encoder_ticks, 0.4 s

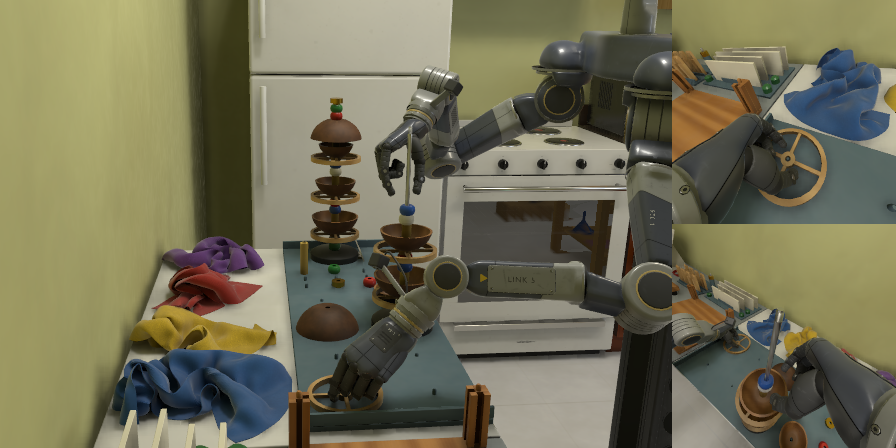R joints 23 62 -57 108 50 -86 56, 472 28 279, -9 40 -91, 96 26 2, 23, tips 14 20 124, 15 73 125, 7 43 74, -10 40 66, -21 39 60. L joints 58 41 -74 77 16 -52 72, 612 322 27, 30 -31 -90, -71 -70 0, 22, tips 15 -21 124, 15 -72 125, 6 -44 74, -10 -40 66, -22 -39 60. Torso joints 623. Base. Camera 747 1347 601, -11 -95 -28, -99 11 1
2305,2755,1402,3272,2617,1073,2689,23,14,20,124,15,73,125,7,43,74,-10,40,66,-21,39,60,2709,2513,1210,2921,2233,1459,2867,22,15,-21,124,15,-72,125,6,-44,74,-10,-40,66,-22,-39,60,623,0,0,2048

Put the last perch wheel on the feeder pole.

2458,2662,1355,3291,2697,1188,2388,23,15,20,124,15,73,125,7,43,74,-10,41,65,-21,39,60,2705,2510,1212,2912,2228,1466,2869,12,15,-28,124,15,-66,125,6,-43,74,-10,-40,66,-21,-39,59,622,0,0,2048
